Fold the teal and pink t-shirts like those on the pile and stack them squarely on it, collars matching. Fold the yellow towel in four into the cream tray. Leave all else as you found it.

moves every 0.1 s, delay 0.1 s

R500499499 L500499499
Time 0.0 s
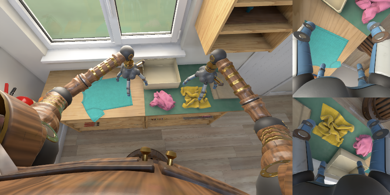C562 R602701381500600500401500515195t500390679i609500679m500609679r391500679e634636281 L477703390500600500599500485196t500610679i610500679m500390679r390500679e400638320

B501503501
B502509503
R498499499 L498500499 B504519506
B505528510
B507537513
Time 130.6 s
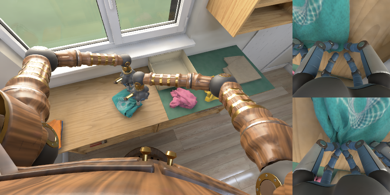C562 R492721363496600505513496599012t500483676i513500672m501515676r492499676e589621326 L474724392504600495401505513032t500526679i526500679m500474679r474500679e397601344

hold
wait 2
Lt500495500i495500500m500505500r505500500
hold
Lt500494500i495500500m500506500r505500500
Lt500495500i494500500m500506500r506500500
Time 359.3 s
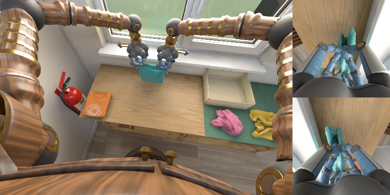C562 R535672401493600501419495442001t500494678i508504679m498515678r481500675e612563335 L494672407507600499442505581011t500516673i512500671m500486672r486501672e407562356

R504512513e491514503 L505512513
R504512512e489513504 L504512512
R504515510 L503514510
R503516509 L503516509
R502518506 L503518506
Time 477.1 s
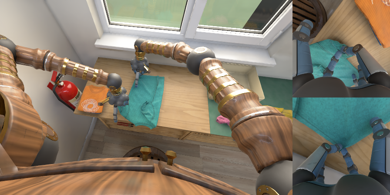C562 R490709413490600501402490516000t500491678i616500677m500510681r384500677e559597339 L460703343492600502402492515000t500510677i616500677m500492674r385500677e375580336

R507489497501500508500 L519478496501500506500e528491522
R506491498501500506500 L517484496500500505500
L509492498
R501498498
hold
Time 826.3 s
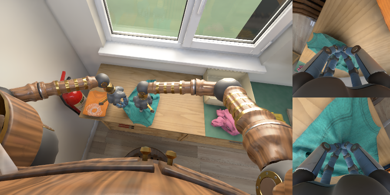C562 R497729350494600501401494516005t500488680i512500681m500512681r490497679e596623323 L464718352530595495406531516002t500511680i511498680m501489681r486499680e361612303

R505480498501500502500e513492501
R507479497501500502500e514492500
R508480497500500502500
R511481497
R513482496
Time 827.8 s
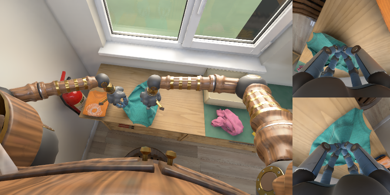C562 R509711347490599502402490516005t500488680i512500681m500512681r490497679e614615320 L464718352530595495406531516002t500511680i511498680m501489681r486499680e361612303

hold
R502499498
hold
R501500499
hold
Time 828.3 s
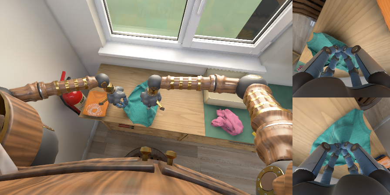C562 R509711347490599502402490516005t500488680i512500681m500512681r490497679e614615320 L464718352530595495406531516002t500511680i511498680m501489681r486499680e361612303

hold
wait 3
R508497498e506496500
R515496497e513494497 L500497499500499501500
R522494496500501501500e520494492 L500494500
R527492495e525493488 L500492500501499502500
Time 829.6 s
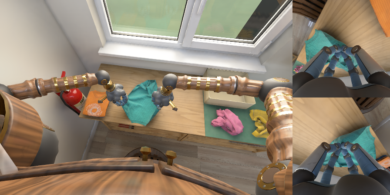C562 R530705345488599502403488519005t500488680i512500681m500512681r490497679e635607309 L462711354525597496404525513002t500511680i511498680m501489681r486499680e360607307

R535487499500502501500 L497480508500497503500
R536486502499502501500 L498477511500497503500
R535485505499502501500e523481485 L498475513499497503500
R532484508 L498474515499496503500
R529483510500502500500 L498473516500496503500
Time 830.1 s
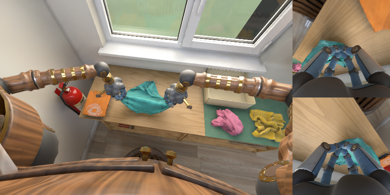C562 R547698346486599502403486522005t500488680i512500681m500512681r490497679e647600301 L460701360520598497402521508002t500511680i511497680m501489681r486499680e360602311

R523480512500503500500 L499472516500497502500
R517478513 L501473516500497502500i461503469e505483516
R514475515499502500500 L501473518500497501500e506482517
R513473517499502501500 L501472520499497501500
R512472519500501501500 L501471521499497501500
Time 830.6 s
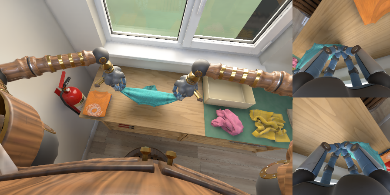C562 R559686353486599502405486526005t500488680i512500681m500512681r490497679e654591297 L460686369517599498401517501002t500511680i511497680m501489681r487499680e361593318

R511471520500502500500 L502471521500497501500
R509470521500502500500e499482508 L502472521500497501500
R508470521500502500500e498482509 L502473521500497501500
R506472521e497483510 L502473522500498501500
R506473522500501500500e495485511 L503473522500498500500
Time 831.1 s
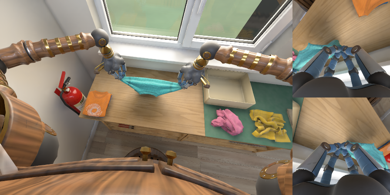C562 R564669366484599502406484530005t500488680i512500681m499512681r490497679e655580300 L462669383516599497401516495002t500511680i511497680m501489681r487499680e366583327

R506473522500502500500e494486511 L503473522500498500500
R506474522 L503474522500498501500
R505477520500501500500 L503476521500498501500
R505479518 L502478519500498500500
R504482515500501499500 L502482515
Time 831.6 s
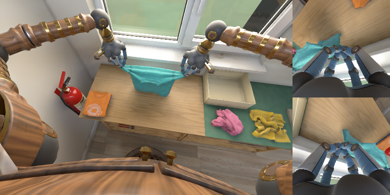C562 R566656378484599502407484532005t500488680i512500681m499512681r490497679e652574304 L464655395516599497402515491002t500511680i511497680m501489681r487499680e371576333

R503487511500501499500 L501488511501499501500
R502493505 L499494505e505493506
Re497497504
L499499499500500500500
hold
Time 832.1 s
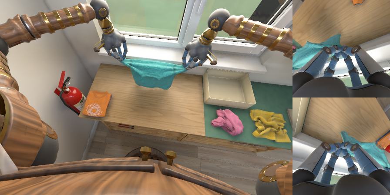C562 R567650382484599502407484533005t500488680i512500681m499512681r490497679e651571305 L464650399516599498402515490002t500511680i511497680m501489681r487499680e372573335

hold
hold
R501498499 L499498499
R501492499e498494502 L499492499e503494502
R501484498e498485502 L498483498e503485502
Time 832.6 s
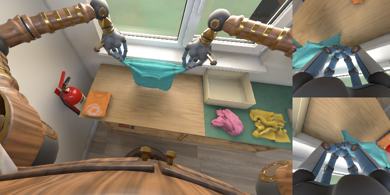C562 R567650383484599502407484533005t500488680i512500681m499512681r490497679e651570306 L465650399516599497402516490002t500511680i511497680m501489681r487499680e372573335

R501477497e498479502 L498477498e502478502
R501474497e498478502 L498474498e503477503
R502474498e498478503 L499474499e503478503
R502481499e498482503 L499480499e504483503
R501484499e497484503 L499484499e503484502
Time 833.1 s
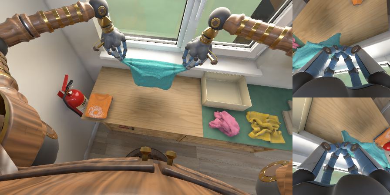C562 R567648383484599503407484532005t500488680i512500681m499512681r490497679e651569306 L464648399516599498402516490002t500511680i511497680m501489681r487499680e372571335

R501482499e497482503 L499482499e503481502
R501482499e498482502 L499482498e503481502
R501487498e497485502 L498487498e503484503
L498495498
hold
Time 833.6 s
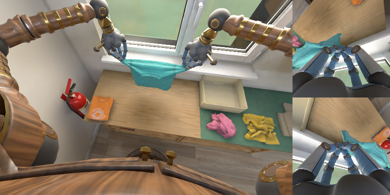C562 R567651383484599502407484532005t500488680i512500681m499512681r490497679e651571306 L464650399516599497402516490002t500511680i511497680m501489681r487499680e372573335

hold
hold
hold
hold
hold
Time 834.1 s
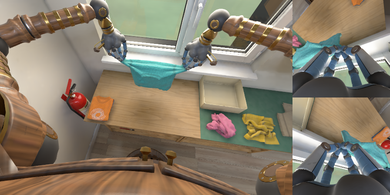C562 R567651383484599502407484533005t500488680i512500681m499512681r490497679e651571305 L464650399516599497402516490002t500511680i511497680m501489681r487499680e372573334

hold
hold
R502500501 L499500501501500501500
R503500503501500499500 L500501504502500501500
R503501506503501499500 L500502508503500500500
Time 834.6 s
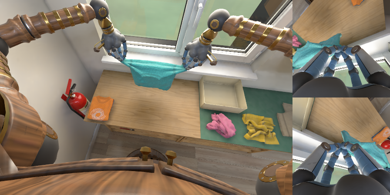C562 R567651383484599503407484532005t500488680i512500681m499512681r490497679e651571306 L464650400516599498402516490002t500511680i511497680m501489681r487499680e372573335

R503501509504501499500 L501502510503499500500
R504501510504500499500 L501501511504499500500
R504501511504500499500 L501501511504500500500
R504501511503501499500 L500501511504500500500
R504501510503501498500 L500501511504500501500
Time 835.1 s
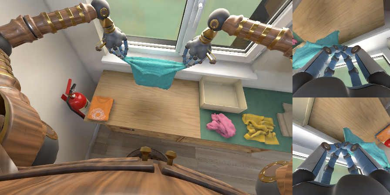C562 R568651389485598509407483532005t500488680i512500681m499512681r490497679e650572306 L466651406517599503402517490002t500511680i511497680m501489681r487499680e373574336

R503501508503500498500 L500501509503499501500
R502501505503500499500 L500501505503499500500
Re497500503 L499501502502500500500
hold
hold
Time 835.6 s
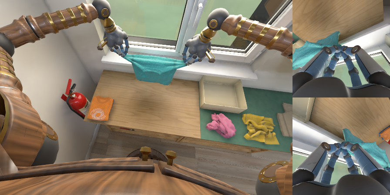C562 R569652393486598513407483532005t500488680i512500681m499512681r490497679e649572307 L466652410517598508402518490002t500511680i511497680m501489681r487499680e375575336

hold
hold
R501503499e497503504 L499503499e503501503
R501509499e497509504 L499509498e503508503
R502516499e497517503 L499516498e503517503
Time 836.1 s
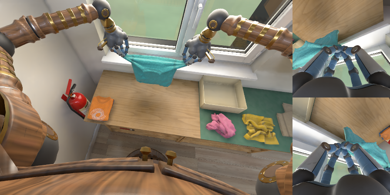C562 R569652393486598513407483532005t500488680i512500681m499512681r490497679e649571307 L466652410517598508402518490002t500511680i511497680m501489681r487499680e375575337

R502522499e497523503 L499522499e503523502
R501527498e497527503 L499527499e504526502
R501525498e497525503 L498525499e504525502
R502521499e497521503 L498520499e503521502
R502518498e497519503 L499517498e503519503
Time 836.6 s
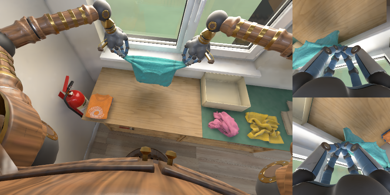C562 R569654393486598513407483532005t500488680i512500681m500512681r490497679e649573307 L466654410517598508402518490002t500511680i511497680m501489681r487499680e375577336

R501519498e497522503 L499520498e503521503
R501520498e497523503 L499521499e503522503
R501517498e497520503 L499517499e503520503
R502510499e498513503 L499509499e503513503
hold
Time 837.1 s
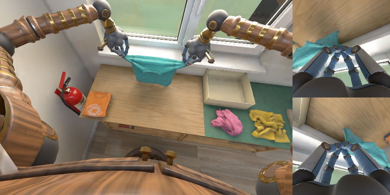C562 R569652393486598513407483532005t500488680i512500681m500512681r490497679e649571307 L466652410517598508402518490002t500511680i511497680m501489681r487499680e375575337

hold
L498500498
hold
hold
hold
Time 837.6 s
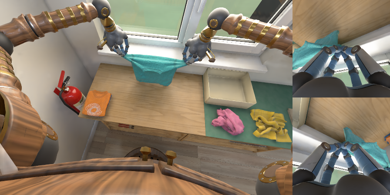C562 R569651394486598513407483532005t500488680i512500681m500512681r490497679e650570307 L466651410517598508402518490002t500511680i511497680m501489681r487499680e374574337

R501506498 L499506498
R500511496 L498511497
R500516495 L498516495
R500519493 L497519493
R500521489499500500500 L497521490499500501500
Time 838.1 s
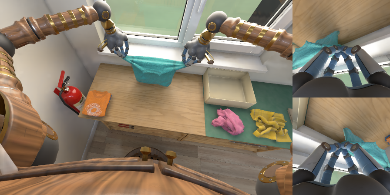C562 R569656393486598513407483532005t500488680i512500681m500512681r490497679e649574307 L466656409517598508402518490002t500511680i511497680m501489681r487499680e374578336

R499522486498500500500 L496521487e501510498
R498521484498500500500 L496521483499500501500e498508496
R498521480498500500500 L495521480498500501500
R498520478498500499500 L495520479
R498518478498500499500e501509496 L495519478498501501500
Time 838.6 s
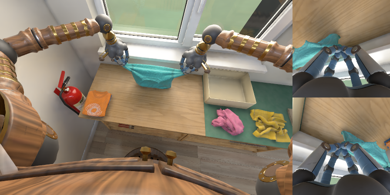C562 R568667386485598510407483532005t500488680i512500681m500512681r490497679e650580304 L465667402516599505402517490002t500511680i511497680m501489681r487499680e372582333

R498519477498499500500e501509496 L495519478
R498519478e501511495 L495519479498500501500
R498519479498500500500e501511495 L495519479
R498518479e500511496 L495518479499500501500
R498519478498500500500e501511495 L496519479498500500500
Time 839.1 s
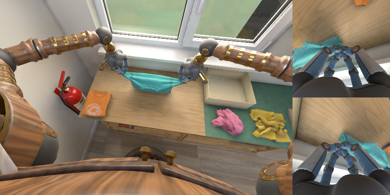C562 R566677375485599507407484532005t500488680i512500681m500512681r490497679e652585301 L463677392516599502402516490002t500511680i511497680m501489681r487499680e369588328

R498518478 L496518479
R498518478 L495517478499501501500
R497517478498500500500 L495518478
R498517477 L496518478498500501500
R498517478 L495517478
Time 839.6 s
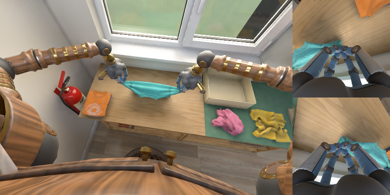C562 R564687363485599504407484533005t500488680i512500681m500512681r490497679e654592296 L461687380516599500402516490002t500511680i511497680m500489681r487499680e366595322

R497517478498499500500 L495517478499500501500
R497517477 L496517477498500501500e498507494
R497517477498500500500 L496517477e498506494
R497516477498500500500 L496516477498501501500
R497516476498500500500e499507497 L496515477
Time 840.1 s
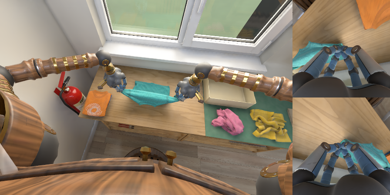C562 R563696352484599501407485533005t500488680i512500681m500512681r490497679e655598291 L459697368515599497402514489002t500511680i511497680m500489681r487499680e363599317

R497516476498500500500e499507497 L495516477498500501500
R497515477498499500500 L495516477497500501500
R497515477497499500500 L496516477
R497516477 L496516477498500500500
R496517477498500500500 L496516477498500500500
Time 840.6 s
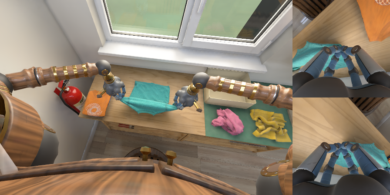C562 R561705340484599497407486533005t500488680i512500681m500512681r490497679e655602288 L457705357514599493402513489002t500511680i511497680m500489681r487499680e361603311

R497517477498500500500 L496517477498501501500
R498517477498500500500 L496517478498501501500
R497518478498500500500 L497518478
R497519478498499500500 L497518478498500501500
R497519480498499500500 L496519480
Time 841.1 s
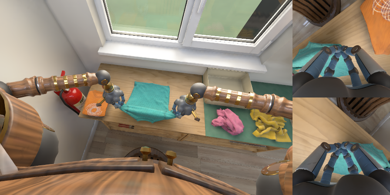C562 R559714329483598494407486534005t500488680i512500681m500512681r490497679e655609283 L455714346514598489401513489002t500511680i511497680m500489681r487499680e360608306

R498520482 L496520482
R498520485 L497520486
R498519488 L499519488
R499516491 L499517491
R500512494 L499512493
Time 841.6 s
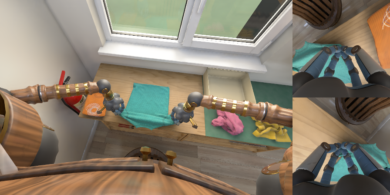C562 R558725321483598492407487534005t500488680i512500681m500512681r490497679e653615280 L454725338513598488401512489002t500511680i511497680m500489681r487499680e360613302

R500507496 L499507496
hold
hold
L500500498
hold
hold
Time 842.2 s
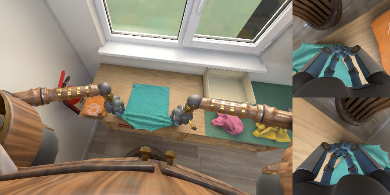C562 R558727321483598492407487534005t500488680i512500681m500512681r490497679e653615280 L454727337513598488401512489002t500511680i511497680m500489681r487499680e361614302

R499501498t500527482i459500469m500460469r535503473 L500501498t500473481i462503470m500539469r540501470
R498502498t500516488i473500480m500473479r523503482 L500502498t500484488i475503481m500525481r527501480
R498503498t500496498i497500493m501497493r500503495 L501502499t500503496i501503495m500499495r503501493
Rt500486501i513500498m501513498r485502500 L501502499t500516500i517503500m500483500r488501498
R499501498t500486500i515500499m501514499r481503502 L501501498t500516501i517503501m500484500r486501500
Ri516500501m500515500r481503503 L502500498i514501502m499485501r486500502
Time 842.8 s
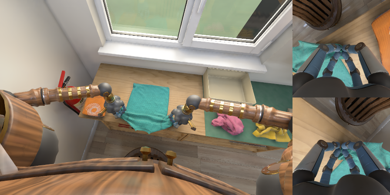C562 R557728320483598492407487533026t500476679i521500678m500521678r479499677e652616280 L454728337513598488401512489027t500524679i522500678m501477679r478500678e361615302

R498500499t500497499i507500501m500507500r493501501 Lt500503500i505500500m499495500r494500501
R498500499i501500501m500501501r499500501 L502500498499500500500m500499500r499500500
Rm500499501 Li499500500m500501500r501500500
R499500499r502499500
L502499499
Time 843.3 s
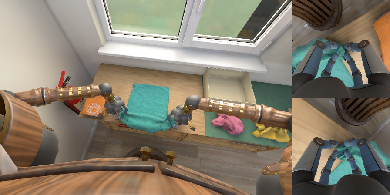C562 R556728320483598492407487533035t500473678i527500679m500527679r472500679e652617281 L455729337513598487401512489035t500527679i527500679m500473679r473500678e362615302

R499498499r501500500 L502498499
R501493499 L499493499501501500500
R504486499501499500500 L497486500501502500500
R505479499502498500500 L496479501502502500500
R505474500502497499500 L496474502503503500500
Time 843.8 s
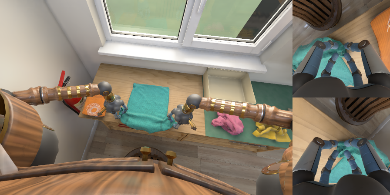C562 R557723320483598494406486532035t500473678i527500679m500527679r473500679e654613280 L454723337513598489401512491035t500527679i527500679m500473679r473500679e360612302

R503473504502497498500e505481510 L499473504503504501500
R500475509502497497500 L502475508503504502500
R500477515503497497500 L506477514504504502500
R499479521503498497500 L508478520504504502500
R498480526503498496500 L512480524504505502500e512488527
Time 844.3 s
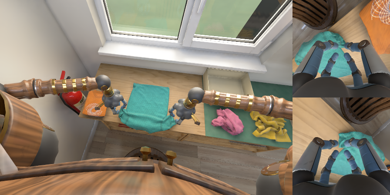C562 R558711326488599497404489527035t500473678i527500679m500527679r473500679e655606285 L455711343510599494400510499035t500527679i527500679m500473679r473500679e359605306

R497483528503498496500 L513483526504504502500
R497487525502498497500 L512487522503503502500
R497491518 L509491515502502501500
R498496508501499499500 L505495507
hold
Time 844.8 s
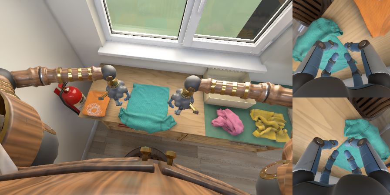C562 R557703339493600500403494523035t500473678i527500679m500527679r473500679e651601295 L461704354507600499400507505035t500527679i527500679m500473679r473500679e364601317

hold
hold
hold
hold
R500500500 L500500499
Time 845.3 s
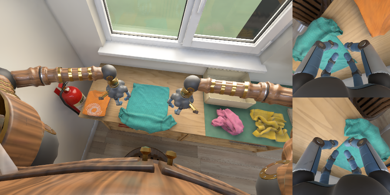C562 R557703339494600501403494523035t500473678i527500679m500527679r473500679e650601296 L461704355507600499400507505035t500527679i527500679m500473679r473500679e364601318

L500500499
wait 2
Lt500504502i506500502m500496502r494500503
Lt500523507i532500508m500476507r468500508
Lt500550507i578500502m500447507r423500502
Lt500564500i596500485m500431499r404500485
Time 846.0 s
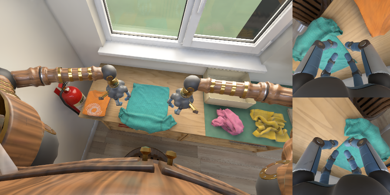C562 R556704339494600501403494523035t500473678i527500679m500527679r473500679e650601296 L461704355507600499400507505050t500535682i537500683m500466682r463500683e364601318

Lt500552495i583500471m500442493r417500471
Lt500532493
Lt500515495
Li506500494m500496498r494500494
Lt500502499
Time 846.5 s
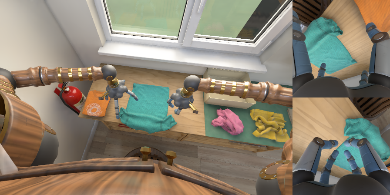C562 R556704339494600501403494523035t500473678i527500679m500527679r473500679e650601296 L461704355507600499400507505196t500608680i644500660m500391680r356500660e364601318

Rt500500501i501500500r499500500 Li502500498
Rt500489505i517500506m500512504r483500505 Li505500496
Rt500466508i556500508m500538508r445500508
Rt500438504i595500491m500564504r405500492 Li503500497
Rt500441498i591500477m500565496r408500477
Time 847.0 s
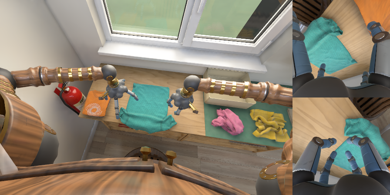C562 R556704339494600501403494523064t500458684i549500686m500542684r452500686e650601296 L461704355507600499400507505196t500610679i646500658m500390679r355500657e364601318

Rt500457493i557500476m500546492
Rt500476493i524500485r476500485
Ri513500490r487500490
Ri509500493r492500493
hold
